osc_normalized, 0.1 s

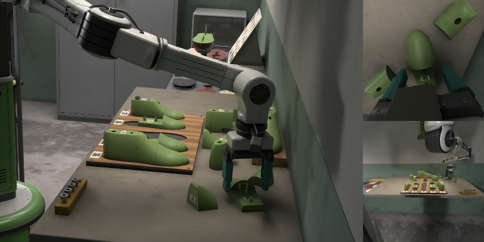R 927 235 37, 0 0 -100, 47 88 0, 80. Base. Camera 1746 -655 566, -73 61 -31, 63 78 5

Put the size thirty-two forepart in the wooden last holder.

[-0.005, 0.001, -0.019, 0.000, 0.000, 0.000, -0.08, 0.000, 0.000, 0.000]
